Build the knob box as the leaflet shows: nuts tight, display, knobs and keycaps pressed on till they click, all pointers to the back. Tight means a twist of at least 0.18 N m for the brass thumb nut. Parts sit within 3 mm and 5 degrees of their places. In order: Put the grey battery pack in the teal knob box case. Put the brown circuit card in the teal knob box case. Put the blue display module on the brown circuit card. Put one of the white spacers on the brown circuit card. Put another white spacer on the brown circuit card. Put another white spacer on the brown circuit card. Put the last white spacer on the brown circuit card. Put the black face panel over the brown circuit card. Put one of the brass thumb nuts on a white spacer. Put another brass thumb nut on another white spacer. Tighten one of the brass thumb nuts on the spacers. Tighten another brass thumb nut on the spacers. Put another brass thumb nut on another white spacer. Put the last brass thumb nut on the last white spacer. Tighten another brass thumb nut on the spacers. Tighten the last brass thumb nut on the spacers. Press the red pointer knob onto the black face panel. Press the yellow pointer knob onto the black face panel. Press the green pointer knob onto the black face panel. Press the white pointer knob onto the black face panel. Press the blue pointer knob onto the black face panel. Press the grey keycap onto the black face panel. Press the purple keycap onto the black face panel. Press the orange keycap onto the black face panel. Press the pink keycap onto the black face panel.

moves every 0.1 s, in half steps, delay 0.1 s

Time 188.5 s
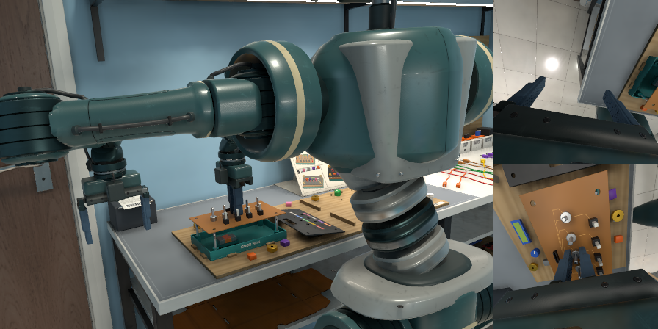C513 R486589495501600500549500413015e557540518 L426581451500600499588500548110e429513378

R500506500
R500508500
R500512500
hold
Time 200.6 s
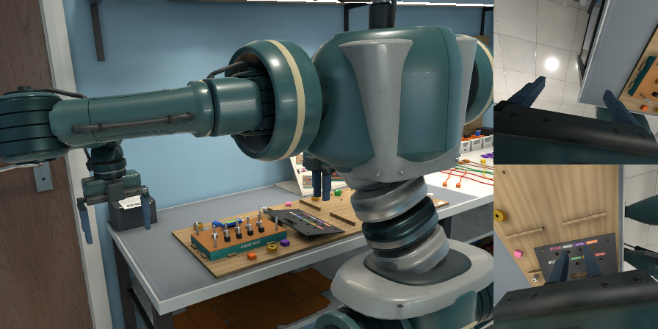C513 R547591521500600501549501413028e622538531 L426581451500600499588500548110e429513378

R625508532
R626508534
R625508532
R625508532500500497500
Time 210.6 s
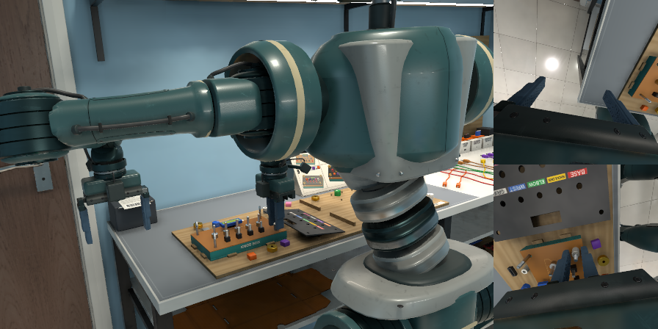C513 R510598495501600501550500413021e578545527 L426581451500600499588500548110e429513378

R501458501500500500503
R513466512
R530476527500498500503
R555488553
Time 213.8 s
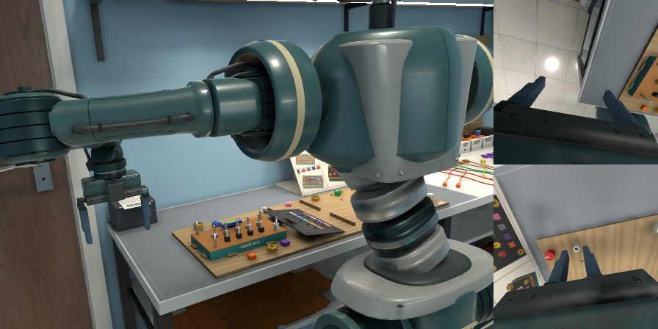C513 R613599589502600500551499414027e645527524 L426581451500600499588500548110e429513378

R499512499
R500526497501498501500
R500536497
R500534500
R499524499
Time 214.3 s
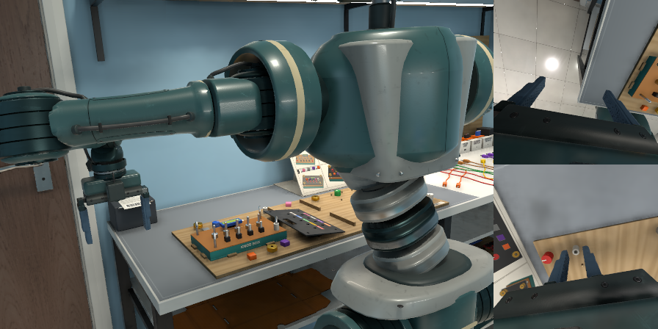C513 R613603589501600501551500414027e645528523 L426581451500600499588500548110e429513378

R500510500
R500502500
hold
R500500500500500500473
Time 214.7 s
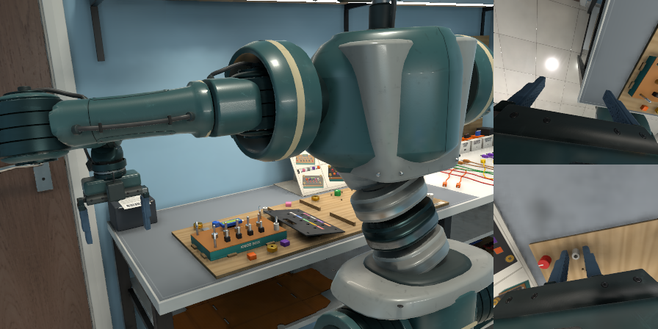C513 R613606589501600500551500414027e644529524 L426581451500600499588500548110e429513378

hold
hold
hold
hold
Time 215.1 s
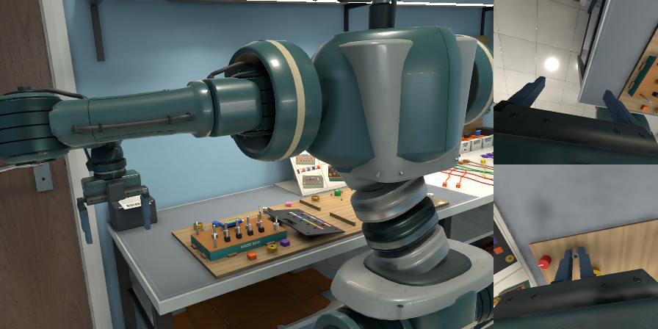C513 R613606589501600500551500414013e644529524 L426581451500600499588500548110e429513378

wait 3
R500488500
R499474499
R484468491
R467472480
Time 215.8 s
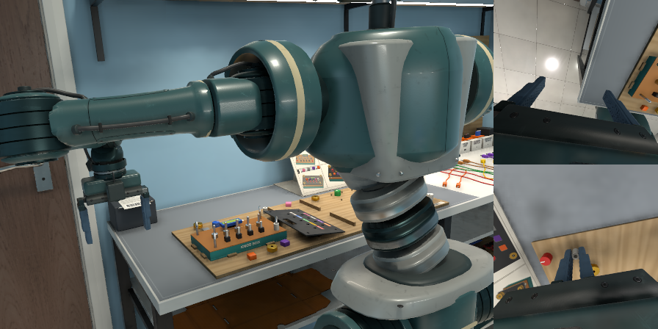C513 R613603589501600501551500414013e645528523 L426581451500600499588500548110e429513378

R439476460
R415478445e500490503
R401482434
R399484435
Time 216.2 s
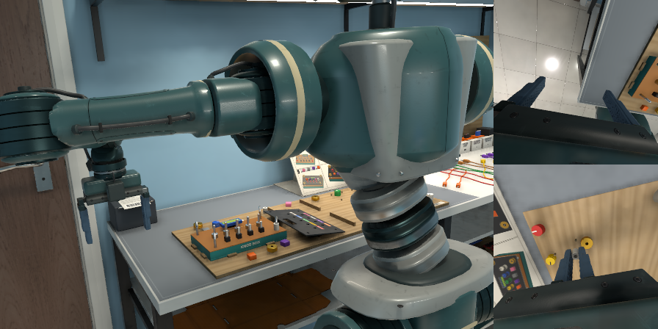C513 R598598580501600501551500414013e646526523 L426581451500600499588500548110e429513378

R399486435497500500500
R398484434
R399484435
R398486434
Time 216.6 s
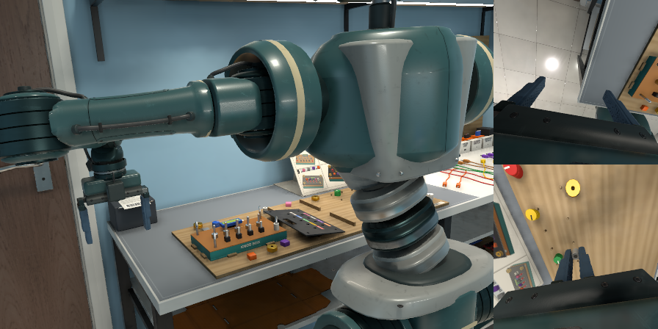C513 R577594566501600501551500414013e641528526 L426581451500600499588500548110e429513378

R401486434
R401486434
R401484437e432510524
R399484435e425508523
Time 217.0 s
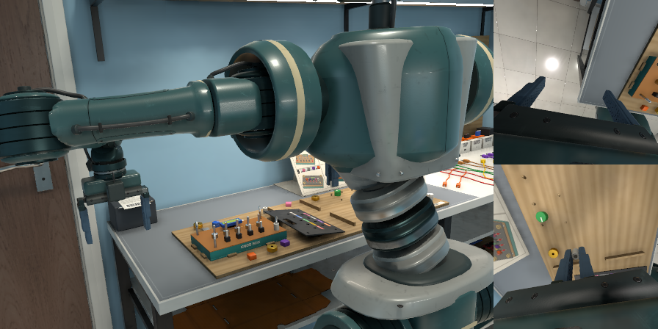C513 R556591552501600501551500414013e630531531 L426581451500600499588500548110e429513378

R399486435
R399486435
R399484435499498501500
R399484435
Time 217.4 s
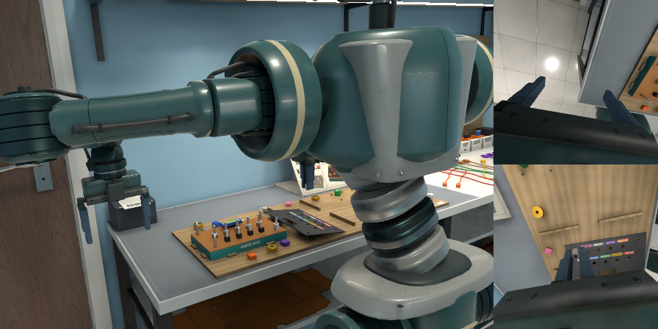C513 R535588538501600501551500414013e612533535 L426581451500600499588500548110e429513378

R399486435
R401486437
R402486438
R408490441
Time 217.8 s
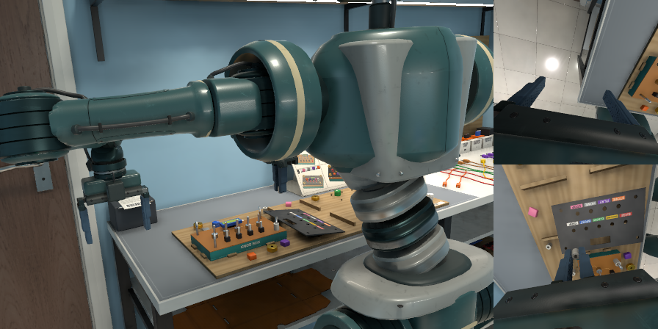C513 R514585525501600500552500415013e591534534 L426581451500600499588500548110e429513378

R431498457
R459504474
R483506490
hold
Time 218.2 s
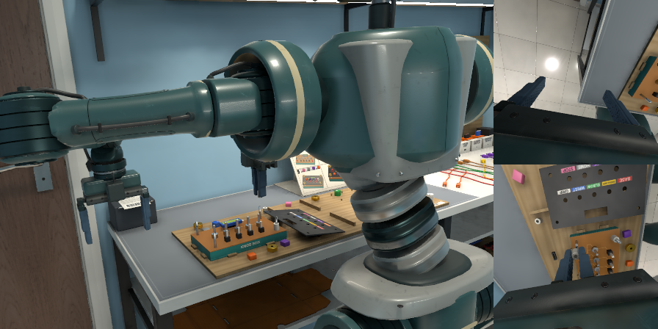C513 R501585516500600501552500415013e575534530 L426581451500600499588500548110e429513378

R499502499
hold
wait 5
R500516500501500499500
R500530500
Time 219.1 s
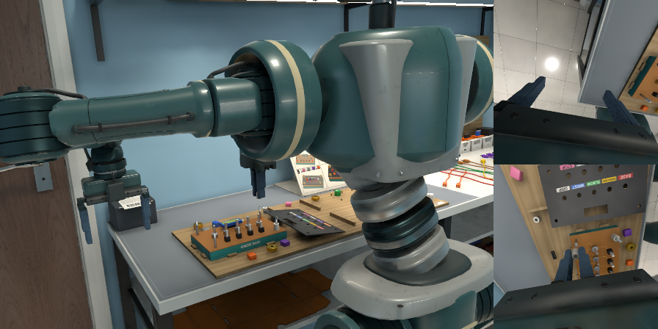C513 R501585516500600500552500415013e575534530 L426581451500600499588500548110e429513378

R501528499
R500518500
R500512500
R500512500
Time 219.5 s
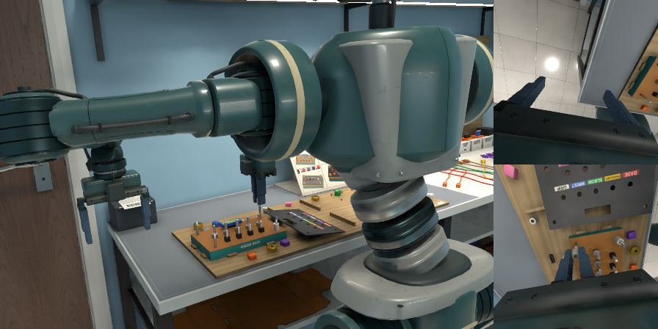C513 R501590516501600501552501415013e574536529 L426581451500600499588500548110e429513378

R500508500
hold
hold
R500510500
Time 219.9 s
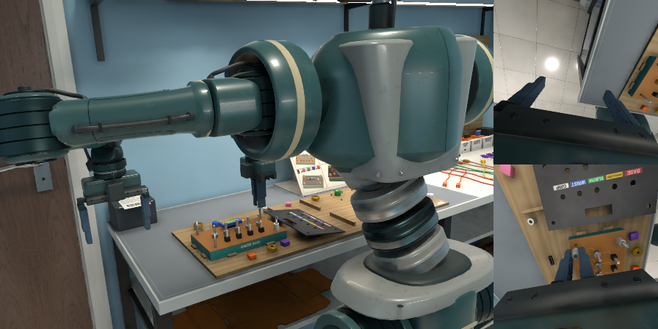C513 R501592516501600501552500415013e575537529 L426581451500600499588500548110e429513378

R500518500
R500518500
R500512500
hold
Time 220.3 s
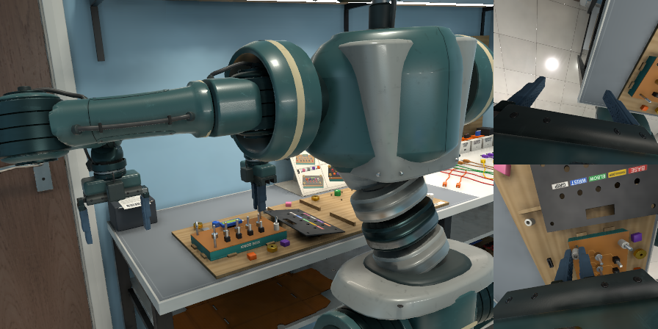C513 R501595516501600501552500415013e575538529 L426581451500600499588500548110e429513378

hold
hold
R500514500
R500526500
R500524500
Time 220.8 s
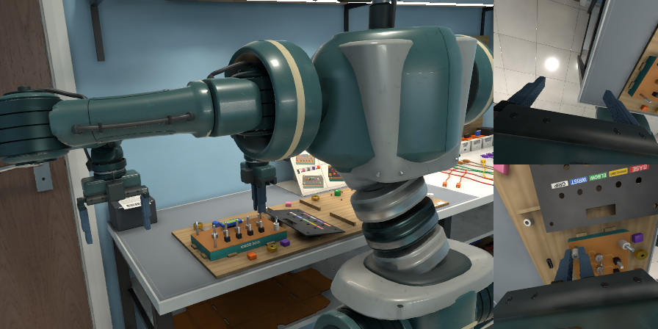C513 R501596516501600501552501415013e575539528 L426581451500600499588500548110e429513378

R500514500
hold
hold
hold
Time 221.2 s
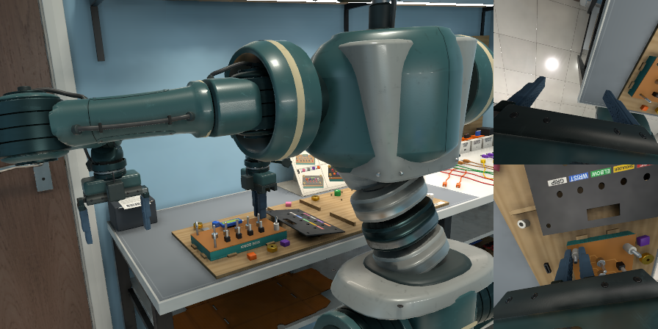C513 R501600516501600501552500415013e575541528 L426581451500600499588500548110e429513378

R500500500500500500514
R500500500500500500508
hold
hold
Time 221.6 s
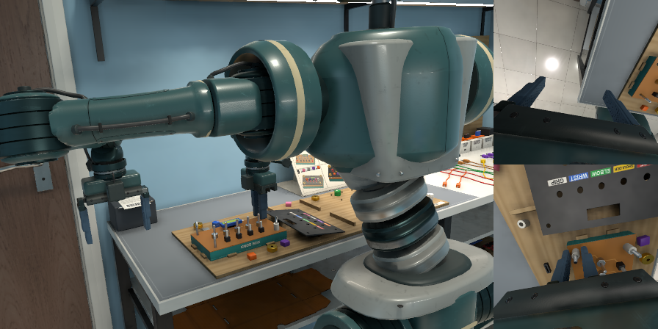C513 R501600516501600501552501415021e575541528 L426581451500600499588500548110e429513378

R500490500 L508500510500504500495
R500474500 L524502527500514500500
R500462500 L545504552500524500491
R500458500 L567506575500536500500
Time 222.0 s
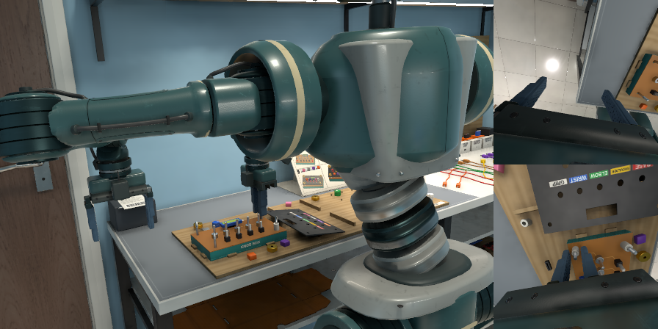C513 R501596516501600501552501415021e575540528 L429582454500600499591500542101e428513380

R507462504500498500506 L579508588500542500490
R522470515500496500500 L582508591500544500500
R547482529500490500512 L581506590500542500490e494506611
R576494545500484500500 L581506590501542501500e504502617
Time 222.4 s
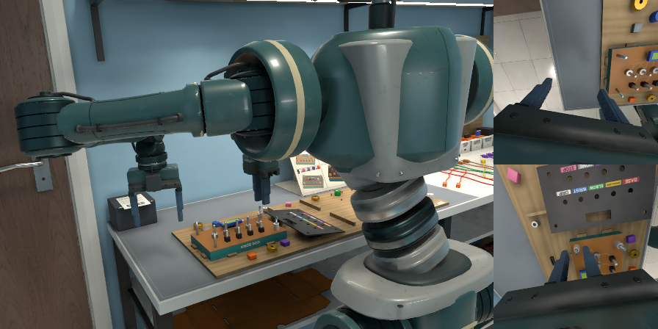C513 R504589518501600501554501416031e577536530 L445583473500600499599500513082e424515400

R596500555500480500500 L582506591501544501490
R606506559499478499500 L582508591500544500500
R606508559499476499500 L581508590500542500490
R605510560499476499500 L581508590500542500500
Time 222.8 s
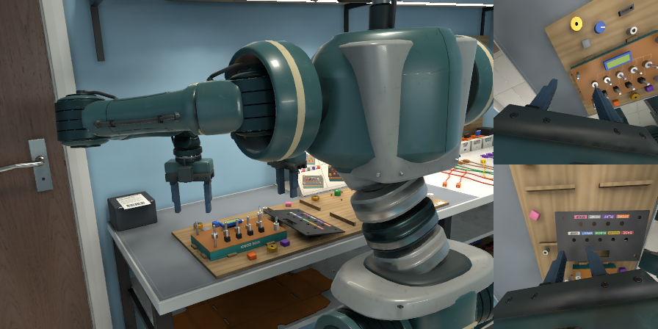C513 R524589529501600501566500425038e596534535 L461585492500600499598500482063e426517425

R606510562500478500500 L581506592501544501490e550504608
R605510560501478499500 L581506592503544500500e557502601
R605508560501476499500 L581506592503544500490e565506595
R603508559499476499500 L581508590500542500500e574510589
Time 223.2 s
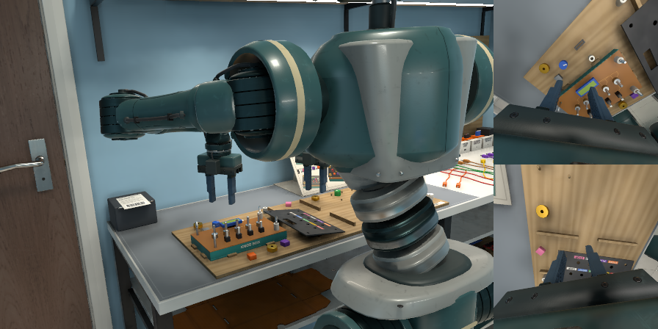C513 R546591542501600501578500437038e618531534 L478586511500600499588500452045e437518448

R606510562500478500500 L581508590501544501490e583508587
R606510562500478500500 L579508591501544501500e593506582
R605508560500478500500 L573516586501540501496
R602508560501478499500 L566536576503536500500
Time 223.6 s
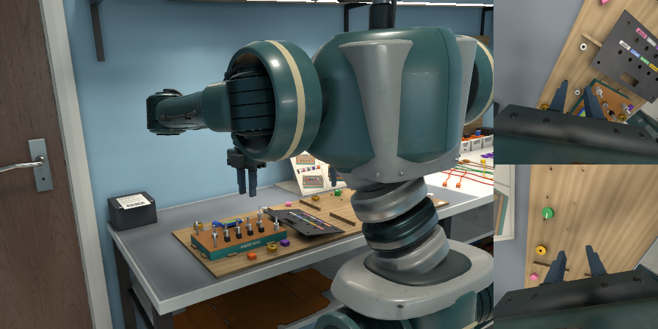C513 R568593555501600501587500451038e636527529 L495588530499600499569500427027e454520467

R605510560501476499500 L551548560503528500500
R605510560500476500500 L529544537501516501500
R605510560500478500500 L509532517501506501500
R599512558501478499500
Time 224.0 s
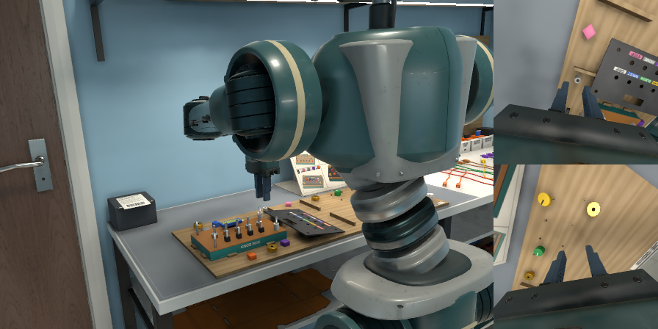C513 R590595568501600500594500466038e647524523 L505597541499600499555500416027e472525476

R577516546501482499500 L497506500501500499500
R547520529500488500500
R522518515
hold
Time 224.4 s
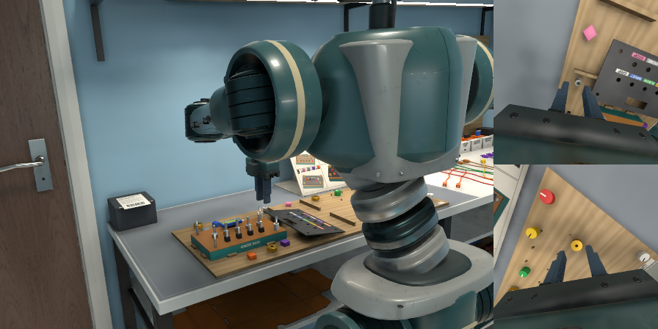C513 R604599576501600500597499476038e651523520 L505598541500600499555500416027e472527476

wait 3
R500500500
hold
hold
L506512497500502500500
